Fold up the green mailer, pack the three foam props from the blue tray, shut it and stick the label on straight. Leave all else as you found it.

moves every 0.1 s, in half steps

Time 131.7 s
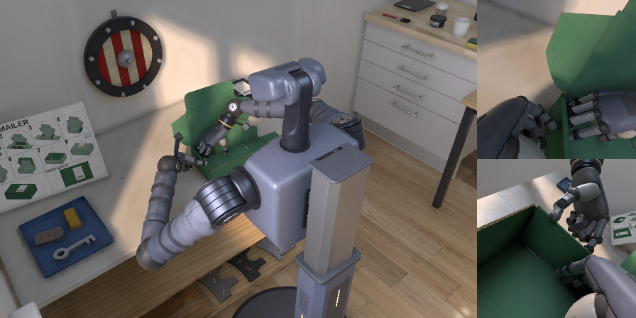C540 R466777592491599494420489440096t516490622i521605624m505603627r487605622l471606602e562723591 L453763572573552543563472427045t517495623i515415625m506456574r490460566l479461560e427756457

Lt493488499
Rm494533486r499506498 Lt494487499i507531495
Rr499507498l500499501 Lt494486499
Rl499500500 Lt494485499
Rm493533486l500499500 Lt494484500
Rr500507497l500499501
Rt502502500l500499501 Lt494482500
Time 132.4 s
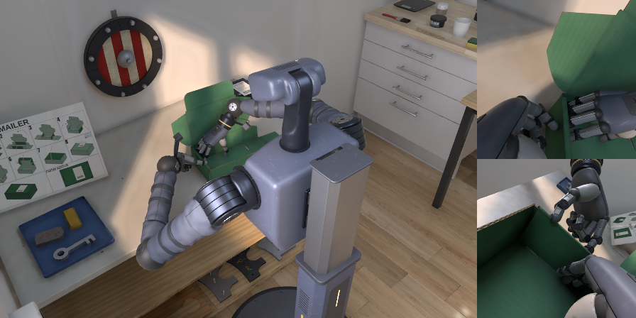C540 R466777592491599494420489440096t516490622i521605624m505603627r487605622l472605602e563723591 L453764572573552543563472427043t518494624i516416625m506456574r490460566l479461560e427756456

Rr500508497l500498501 Lt494482499i505532495
Rl500498501 Lt494481499
hold
Rr500508497l500499501 Lt495482499
Rm492532486
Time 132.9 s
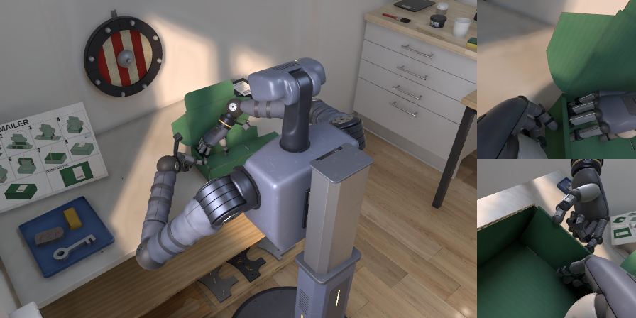C540 R466777592491599494420489440096t516490622i521605624m505603627r487606622l472603603e563723591 L453764572574552543562472427039t519490624i515416625m506456574r490460566l479461560e427756456

Rr500509497 Lt494483499
Rl499501499 Li506532494
Rl499502498
Lt492484498
hold
Rr501510496 Lt491484498
hold
Rl499504497 Lt490485498
Rm491532486
hold
Rr501511496l498505497 Lt489485498i505532494
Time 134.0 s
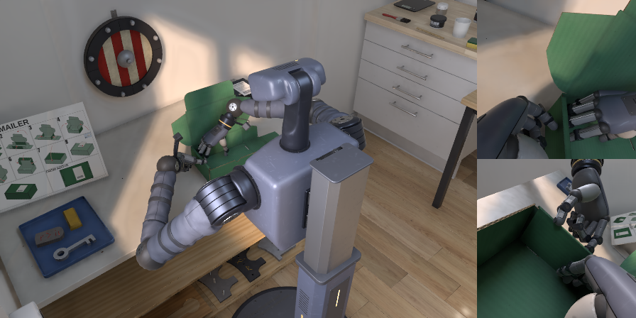C540 R466777592491599494420489440096t516490622i521605624m504603627r487606622l473602603e563723591 L453764572574552543562472427037t520488624i515416625m506456574r490460566l479461560e427756457

Lt489486498
Rl498505497 Lt489486498
Rl499504497 Lt489486498
hold
Lt489486498
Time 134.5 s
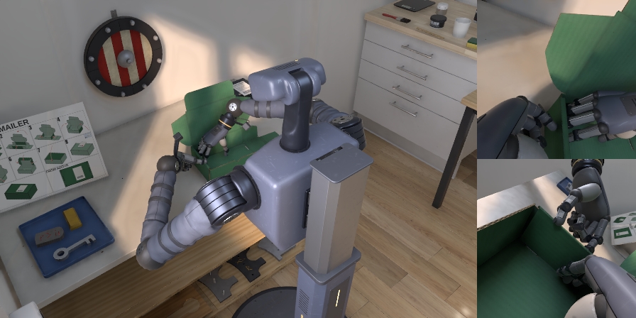C540 R466777592491599494420490440096t516490622i521605624m504603627r487606622l472606601e562723591 L453763573574552543562473427037t519488624i514416625m506456574r490460566l479461560e427756457

Rr501511495l499502499
Rr501512495 Lt488486498i507533494
Rm490532486l499501499 Lt488487498
hold
Rr502512495
Lt487487498
Rl500499501 Li507533494
hold
Rm490531486r502513495l500498501
Rl500499500
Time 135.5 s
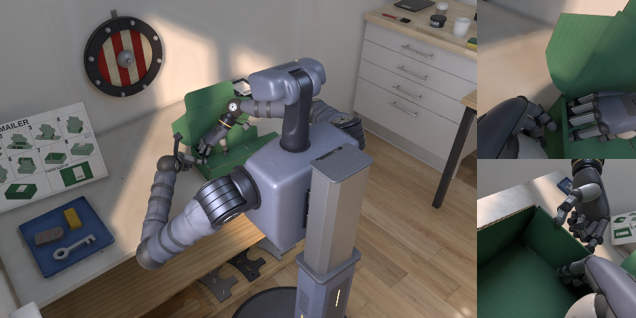C540 R466777592491599494420490440096t516490622i521605624m504603627r487606622l472605602e562723591 L453763573574552543562472427037t518488624i514416625m506456574r490460566l479461560e427756457

Lt486487498
Rl499502498
Li508533494
Rl500497502
Rr502513495l501494504 Lt486488498
Rm490532486l501493504 L548514512
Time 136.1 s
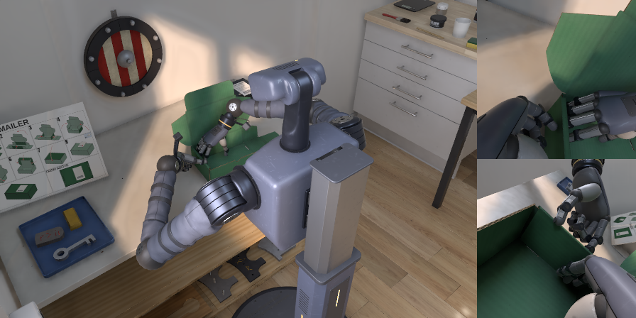C540 R466777592491599494420490440096t516490622i521605624m504603626r487606622l472603602e563723591 L453763572574552543562472427037t519488624i515416625m506456574r490460566l479461560e427756457

Rl500497501 L548514512506516496500t485488498
Rl500496502
Rm489532486r502514495
Rl501497502 Lt484488498
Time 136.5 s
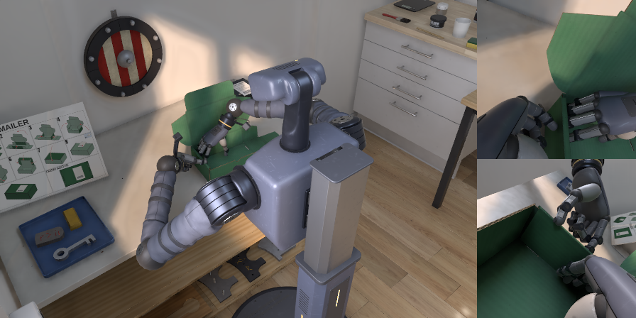C540 R466777592491599494420490440096t516490622i521605624m504603626r487606622l473598605e563723591 L453763572574552543562472427037t519488624i515416625m506456574r490460566l479461560e427756457

Rl501497501
Rr503514494l501497501
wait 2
Lt483487498
Rl500501500
hold
Rr503515493
hold
Rl499501499 Lt483488497
hold
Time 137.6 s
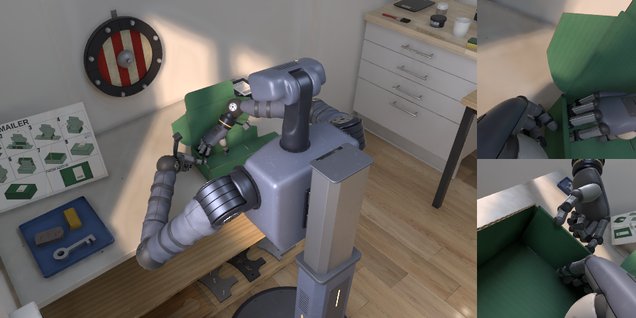C540 R466777592491599494420490440096t516490622i521605624m504603626r488606622l474596606e563723591 L453763573574552543562471427038t518489625i515416625m506456574r490460566l479461560e427756457

Rl499502499
Rm489533486 Lt482488497
hold
Rr502515494
Rl500499500
Rm489531486
R475500483
Rl500499501 Lt481487497
hold
Rr501515494
Rm489530486l500499500
hold
Rl500501500
Rl499507497
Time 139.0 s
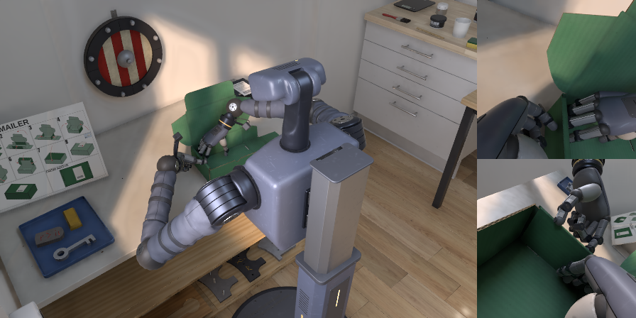C540 R466777592492599494420490440096t516490622i521605624m504604627r488607622l474596606e563723591 L453763573574552543563471428038t518489624i515416625m506456574r490460566l479461560e427756457

Rl498508497 Lt481487497
hold
Rl499503498
hold
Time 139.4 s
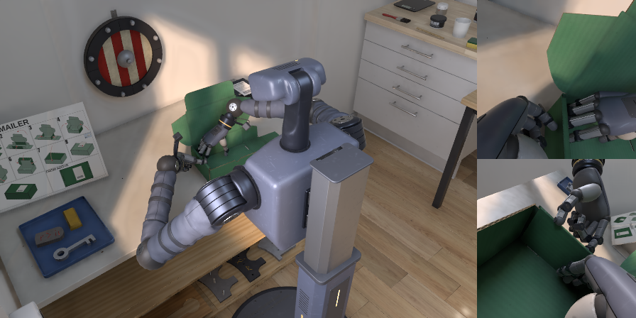C540 R466777592491599494420490440096t516490622i521605624m504604627r488607622l472604603e563723591 L453763573574552543563471428038t518489624i515416625m506456574r490460566l479461560e427756457

Lt480487497
Rm489530487
R475500483496500503500 L547512514501516494500t490493500i505515500
R475502483503500508500e494500499 L544502519488514483500t496484498i503519498m500500498r500500498l500500498
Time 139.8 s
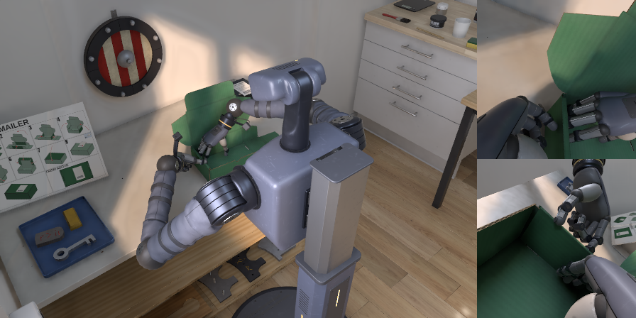C540 R466777592491599495420490440096t516490622i521605624m504604627r488607622l473601604e563723591 L453763573574552543563470428038t517489624i515416625m506456574r490460566l479461560e427756457

R475502483508500511500e500498500 L540498522479512474500t500471495i503530495m500500497r500500497
R477502482510498512500e502500501 L539502521483510476500t505459487i507544488m500500497r500500497l501500497
R478502481512498512500m491530487r500515493 L540504518490510480500t504467488i508545487m500500497r500500497l501499497
R478504481512498512500m492530487 L541504516492512480500t500478492i507541489m500500497r500500497
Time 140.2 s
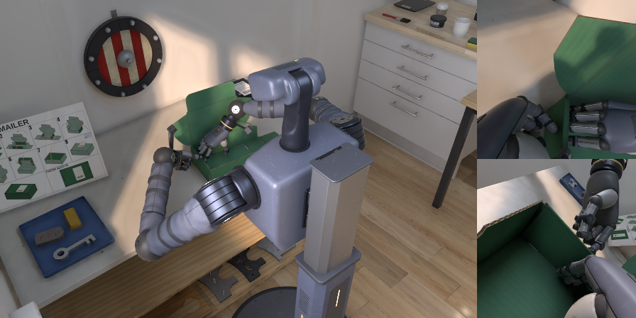C540 R466777592486599505421492440096t517490622i521605624m502604627r489607622l473601604e567722592 L452762574579548538560453436005t521458618i513420624m506456571r490460563l479461557e426754463

R477504482511498514500m493530487r499515493 L543502517492510480500t497493498i506535492m500500497r500500497l501500498
R477504482514498513500m493530487 L543502517492508480500t496503502i505528494m500500497r500500497l500500498
R477504482512498512500m494530487r498515494 L545504517500510487500t495509504i503520498m500500497l500500498
L544508515519512503500t496527508i500495503m500500503r500500503l500500502e513512500
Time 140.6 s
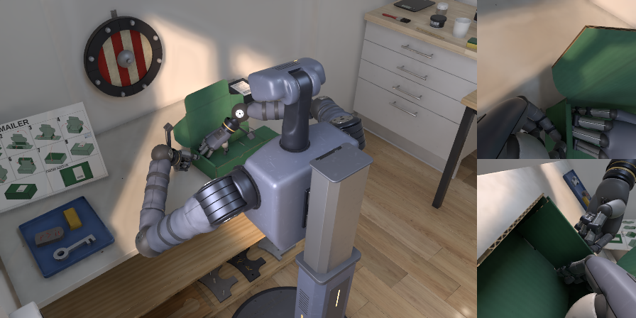C540 R466777593478596516422492439096t513491622i521605624m501604626r488612620l473601604e571722592 L453763575582545536557444440000t518456619i516440621m506456567r490460559l479460554e426753465

Rt505501501r498509496 L539514512533510518500t496527506r500500503
Rt507501501m496528487r499506497 L535520510538508527500t497522503i498482506m500500504
R478500476499498502500i500501500m499527488r500504498 L532522511532508525500t499504500i498479506m500500502r500500502l500500502
R482500478t508502501i500502499m501525488r501499500 L528518511518506513500t500496500i497475507m500500502r500500502
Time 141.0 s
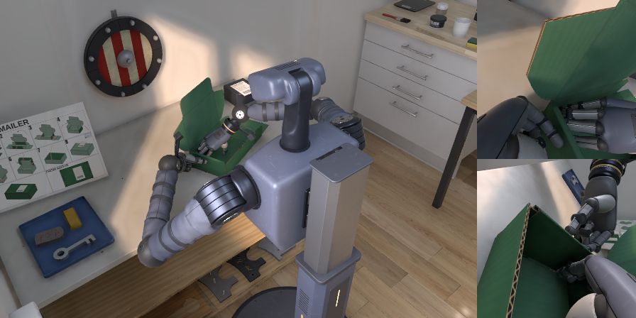C540 R465777593476596516421491439096t511490622i521604625m498609625r486618617l473601604e571722592 L455766575574551544563471428016t514482625i517446620m507456571r490460563l479461557e428757458

Ri500503499m502523489r501497501 Li498470508m500500502r500500502l500500502
Rt509501501m503522489r501495502 Li498468507m500500502r500500502l500500502
Rm505519490r501494503 L517504515i498467505m500500502
Rm506516492r502493503 Li498466503
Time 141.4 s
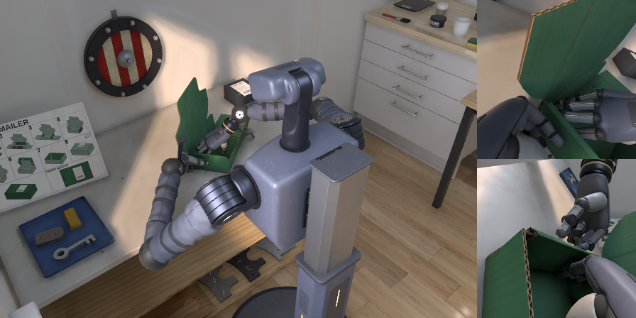C540 R464777593476596516421490440096t512490622i520603625m498615623r486614618l473602604e570722592 L456767575574551544563473427012t515477625i516442624m507456573r490460565l479461559e429757457

Ri501504499m507513493r502493503 Li498464502
Ri501504498m508511493r501495502 Li499462501
Rt509501500i501505498m508510494 Li499460501
Rm509509494 Li499458500
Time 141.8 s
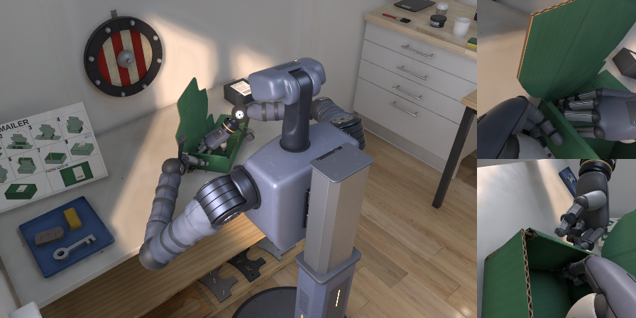C540 R464777593476596516420490441096t512490622i521604625m499613623r487607621l473602604e570722592 L456767574574551544563473427014t515477625i516440624m507456574r490460565l479461559e429757457

Ri501506498m507509495 Li499457500
Rt509501501m508508496 Li500458500
hold
Rt508501501i501507498m509508497
Ri502508497m509508497 Li501459500
R492504471m510507497
Ri502509496m510507497
